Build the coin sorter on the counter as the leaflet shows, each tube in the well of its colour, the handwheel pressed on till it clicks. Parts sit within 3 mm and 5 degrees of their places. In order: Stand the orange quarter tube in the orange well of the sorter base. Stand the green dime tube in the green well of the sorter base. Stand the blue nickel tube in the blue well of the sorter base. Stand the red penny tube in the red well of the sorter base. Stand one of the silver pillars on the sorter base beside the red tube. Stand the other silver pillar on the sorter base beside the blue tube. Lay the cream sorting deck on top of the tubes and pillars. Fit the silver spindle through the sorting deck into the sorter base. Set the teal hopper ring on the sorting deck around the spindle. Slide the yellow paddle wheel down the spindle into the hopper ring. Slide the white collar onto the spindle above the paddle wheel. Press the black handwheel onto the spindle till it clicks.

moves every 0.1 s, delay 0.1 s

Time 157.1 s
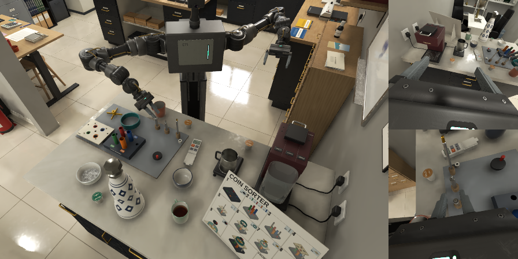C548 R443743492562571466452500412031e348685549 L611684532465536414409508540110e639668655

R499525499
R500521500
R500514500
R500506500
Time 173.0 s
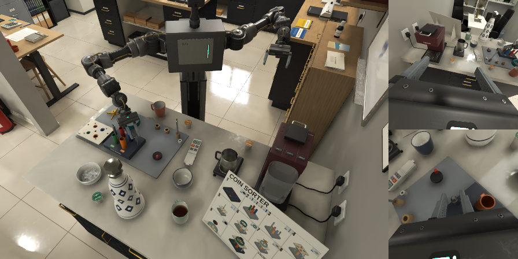C548 R418746454537571439414500449030e352690542 L611684532465536414409508540110e639667655

hold
R500500500
hold
R500499500500500500540
R499495500500501500540
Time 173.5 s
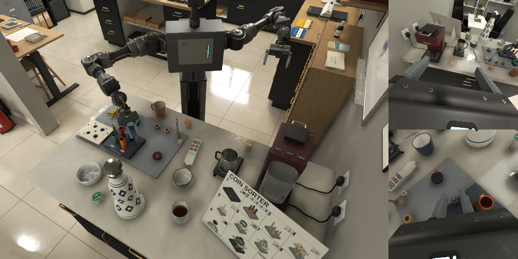C548 R418745453537571439414500449030e352689542 L611684532465536414409508540110e639667655

R497488501501504501540
R491483503503510502540
R483481507506518502540
R476484509507525503500
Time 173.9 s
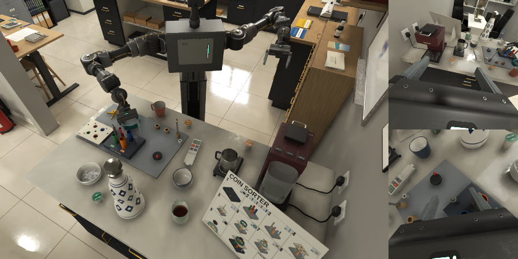C548 R416740454530573438410500457080e352687542 L610684532465536414409508540110e639667655

R473488511508529503500
R473494511509530502500e509484482
R472497512510531501500e512478482 Le500500500
R472499513510531500500e513471482
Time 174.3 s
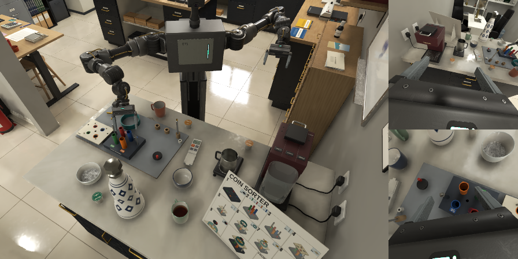C548 R405736459504580440400501494098e354682538 L611684532465536413409508540110e639667655

R473499513510530500500e513468484
R473501514509530499500e513470486
R473502515509531498500e513471488
R473504515509531497500e512472491
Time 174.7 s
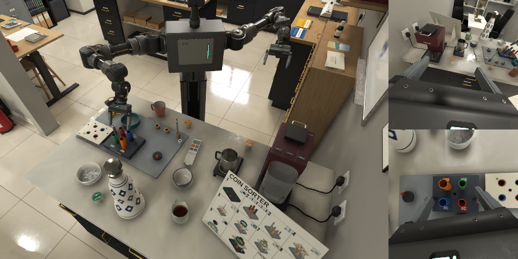C548 R395736464484587453406501535098e358671532 L611684532465536414409508540110e639667655

R474504515509531496500e511474493
R475505515508531495500e509476496
R476506515507530494500e507477499
R477507515506530493500e505481501
